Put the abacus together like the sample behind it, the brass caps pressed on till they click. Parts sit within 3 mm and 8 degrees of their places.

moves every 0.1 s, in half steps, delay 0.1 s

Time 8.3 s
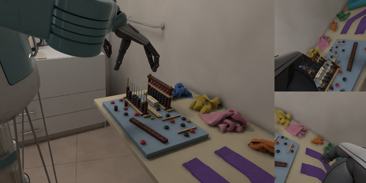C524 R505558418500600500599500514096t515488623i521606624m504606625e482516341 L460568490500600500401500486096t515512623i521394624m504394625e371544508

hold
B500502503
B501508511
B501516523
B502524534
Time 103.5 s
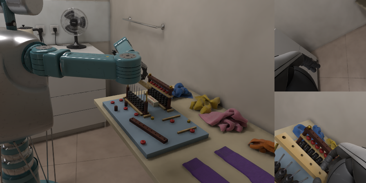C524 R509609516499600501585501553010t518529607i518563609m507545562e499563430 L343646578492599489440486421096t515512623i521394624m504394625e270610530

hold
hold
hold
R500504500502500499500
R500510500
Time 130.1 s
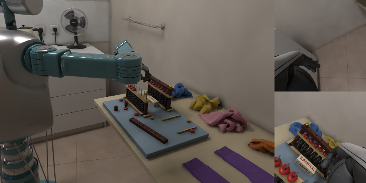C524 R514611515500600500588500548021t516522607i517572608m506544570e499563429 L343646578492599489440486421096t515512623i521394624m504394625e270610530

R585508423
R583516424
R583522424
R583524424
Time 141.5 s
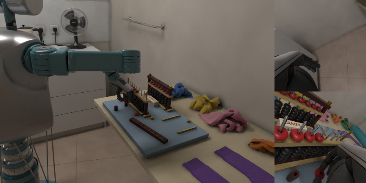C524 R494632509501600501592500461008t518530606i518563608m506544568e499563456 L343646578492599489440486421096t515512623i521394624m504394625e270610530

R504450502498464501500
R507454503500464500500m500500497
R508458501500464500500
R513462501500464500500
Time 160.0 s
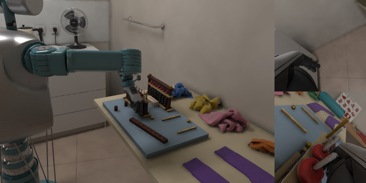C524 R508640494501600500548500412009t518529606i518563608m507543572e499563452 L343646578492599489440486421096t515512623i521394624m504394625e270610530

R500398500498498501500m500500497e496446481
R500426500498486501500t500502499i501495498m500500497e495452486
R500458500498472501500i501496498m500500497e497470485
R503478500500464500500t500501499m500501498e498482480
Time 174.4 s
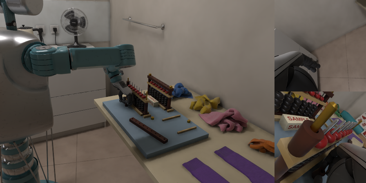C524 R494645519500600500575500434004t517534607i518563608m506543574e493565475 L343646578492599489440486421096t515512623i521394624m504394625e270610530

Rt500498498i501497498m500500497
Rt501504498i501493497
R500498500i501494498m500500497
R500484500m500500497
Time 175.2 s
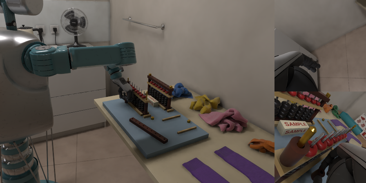C524 R494635519501600500576500434004t518533606i518560608m506543568e494559472 L343646578492599489440486421096t515512623i521394624m504394625e270610530

R505430494500470500500e507452468
R510442490500464500500m500500497
R514450488500464500500
R518456485500464500500
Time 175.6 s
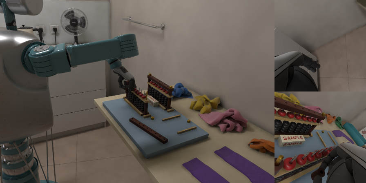C524 R495622518501600500586500449004t518533606i518560608m506543565e495552466 L343646578492599489440486421096t515512623i521394624m504394625e270610530

R522460479498464501500m500501499
R524466475498464501500
R526472474500464500500
R530476474500464500500
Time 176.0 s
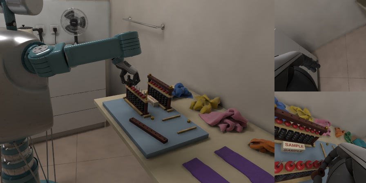C524 R500613514500600500597500474004t518533606i518560608m506544563e497548454 L343646578492599489440486421096t515512623i521394624m504394625e270610530

R531480471500464500500
R532484470500464500500e499506420
R534488469500462500500e494506419
R536488467500462500500e491516418
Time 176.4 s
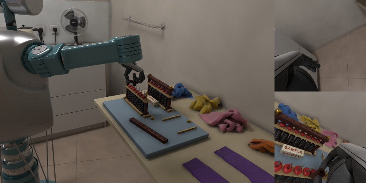C524 R507609507500600500600500504004t518533606i518560608m506544563e498549433 L343646578492599489440486421096t515512623i521394624m504394625e270610530

R535490466500464500500e488524420
R537490466500464500500
R539490465500464500500
R539496462502466499500
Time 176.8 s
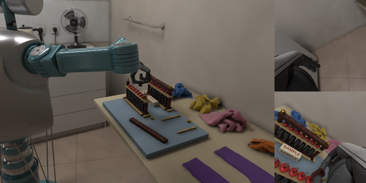C524 R514607501500600500596500528004t518533606i518560608m506544563e496553421 L343646578492599489440486421096t515512623i521394624m504394625e270610530

R538504463500468500500
R524514478500480500500
R509520491500492500500
R500516500
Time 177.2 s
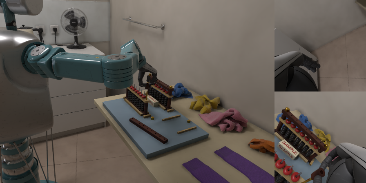C524 R521607494499600501588500547004t518533606i518560608m506544563e492559409 L343646578492599489440486421096t515512623i521394624m504394625e270610530

hold
hold
hold
R500506497503500498500
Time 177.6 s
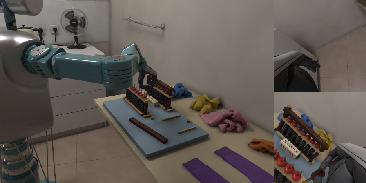C524 R521609494500600501588500548004t518533606i518560608m506544563e492560409 L343646578492599489440486421096t515512623i521394624m504394625e270610530

R502512496506500498500
R502520496506500498500
R502528499
R500540500
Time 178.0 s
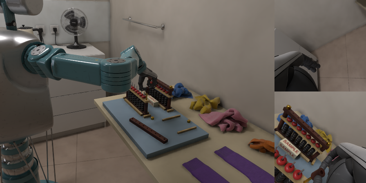C524 R521612494501600504588497548004t518533606i518560608m506544563e491561407 L343646578492599489440486421096t515512623i521394624m504394625e270610530

R500548500
R500542500
R500528500
R500512500
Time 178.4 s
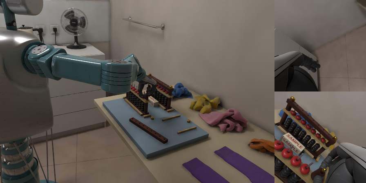C524 R521622494501600504588497548004t518533606i518560608m506544563e491562408 L343646578492599489440486421096t515512623i521394624m504394625e270610530

R500504500t498504498m500501500
hold
hold
Rt500502499i501496499
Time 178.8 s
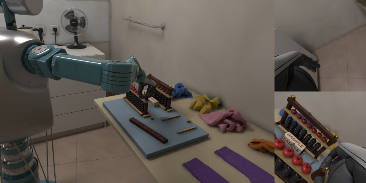C524 R521622494501600504588497548004t517533606i518560608m506545563e491562408 L343646578492599489440486421096t515512623i521394624m504394625e270610530

R502498499t501500500i500499500m500499500
Rt501499500i500501500
R500498500t501498500i500502500
R500496500t500497500i500502499
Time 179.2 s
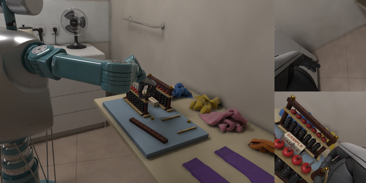C524 R521622494501600504588497548006t518532606i518561608m506544563e491562408 L343646578492599489440486421096t515512623i521394624m504394625e270610530

R500494500t500496501i500503499
R500496490500498500500t499492500i499509499m500499504
R499502478498496501500t499492499i499510500m500499507
R499518454498490501500t499493499i499508500m500500508
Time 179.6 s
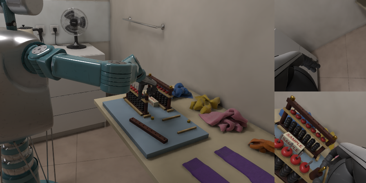C524 R521621493501600504587497549014t517526607i518567607m506544565e491563407 L343646578492599489440486421096t515512623i521394624m504394625e270610530

R501534433498486501500m500500506
R502544416497482500500m500500504
R501546411497478500500m500500503
R502546413497478500500e434530434
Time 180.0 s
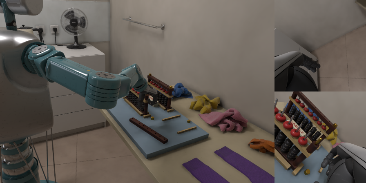C524 R521628478500600502581498558022t517521606i517573607m506543573e483569395 L343646578492599489440486421096t515512623i521394624m504394625e270610530

R502546420498480501500e440528449
R501546436498484501500e455516464
R501542453497488500500
R500536473
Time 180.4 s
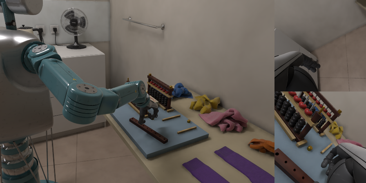C524 R522638462500600501573499569022t517521606i517573607m506543574e471574384 L343646578492599489440486421096t515512623i521394624m504394625e270609530

R501524492
R500512500500498500500
R500504500
hold
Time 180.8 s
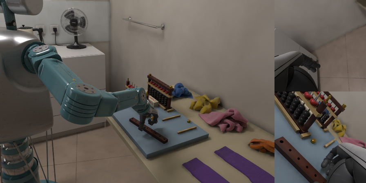C524 R522642460500600500571500570022t517521606i517573607m506543574e470574383 L343646578492599489440486421096t515512623i521394624m504394625e270610530

hold
hold
R498510501
R497520502
R498522501e510494507
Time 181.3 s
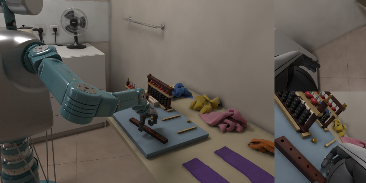C524 R522644460500600500571500570022t517521606i517573607m506543574e470574383 L343646578492599489440486421096t515512623i521394624m504394625e270610530

R500518500e513486508
Re509490506
hold
R500500500
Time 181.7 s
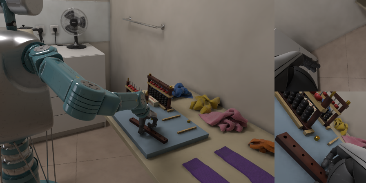C524 R522647461500600500571500570022t517521606i517573607m506543574e472572384 L343646578492599489440486421096t515512623i521394624m504394625e270610530

hold
hold
Rt500505500i500495500
Rt501511500i501489500
Rt501511500i501489500
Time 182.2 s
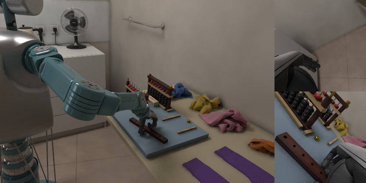C524 R522647460500600500571500570016t517524606i517568607m506543574e472572384 L343646578492599489440486421096t515512623i521394624m504394625e270610530

Rt501509500i501495500
Rt500500501i500500499
Rt500498499i501496498m500500499
Rt500501497i502491496m500500497
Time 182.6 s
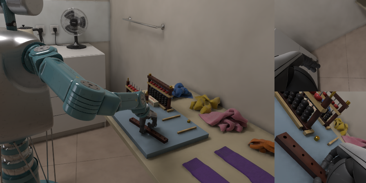C524 R522647461500600500571500570010t517529607i518565608m506543574e472572384 L343646578492599489440486421096t515512623i521394624m504394625e270610530

Rt500505496i502489495
Rt500507497i501492497m500500497
Rt500510496i501489496m500500497
Rm500500497
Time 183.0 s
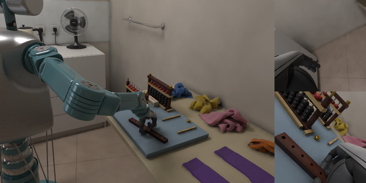C524 R522647460500600500571500570010t518528606i518563607m506543571e472572384 L343646578492599489440486421096t515512623i521394624m504394625e270610530

R500498500t501509496i502488495m500500497
R500494500m500500497
R500490500
R500486500m500500497
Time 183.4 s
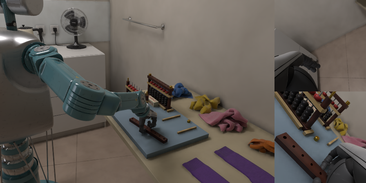C524 R522646460500600500571500570010t518528607i518563608m506544567e471572384 L343646578492599489440486421096t515512623i521394624m504394625e270610530

R500480500
R498476501
R500480500m500501498
R500488500
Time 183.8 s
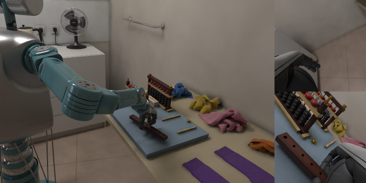C524 R522642461500600500571500570010t518528607i518563608m506544564e470571383 L343646578492599489440486421096t515512623i521394624m504394625e270610530

hold
R500498500
hold
hold
R500482500500502500500
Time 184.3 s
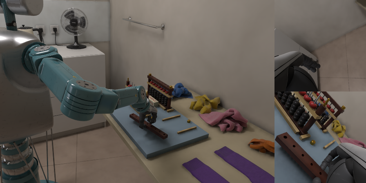C524 R522641460500600500571500570010t518528607i518563608m506545563e470571383 L343646578492599489440486421096t515512623i521394624m504394625e270610530

R501460504e492506496
R496434515500504500500
R494416526500506500500
R490414541501508502500
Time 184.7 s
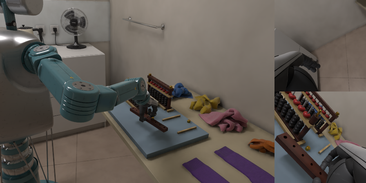C524 R521631462500600500573500569010t518528607i518563608m506545563e469572382 L343646578492599489440486421096t515512623i521394624m504394625e270610530

R488420555501508502500
R484430570500508500500
R482442582498508501500
R480454590500508500500
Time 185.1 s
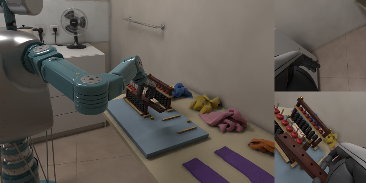C524 R518614475500600501577500564010t518528607i518563608m506545563e476569388 L343646578492599489440486421096t515512623i521394624m504394625e270610530

R481464594500508500500
R479472595500508500500
R479474595501508502500t499509495
R478478597503506500500e546464597
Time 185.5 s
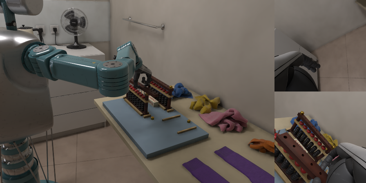C524 R513606497499600500581500559010t518528607i518563608m506545563e492561409 L343646578492599489440486421096t515512623i521394624m504394625e270610530

R479484595502506499500
R481500584500506500500
R484520568500504500500
R491528539
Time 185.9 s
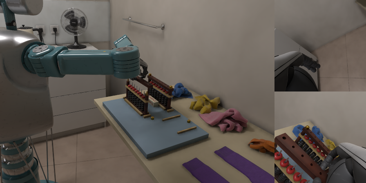C524 R509606515499600501583500555010t517529607i518563608m506545563e498556428 L343646578492599489440486421096t515512623i521394624m504394625e270610530

R498526514502502499500
R500516500
hold
hold
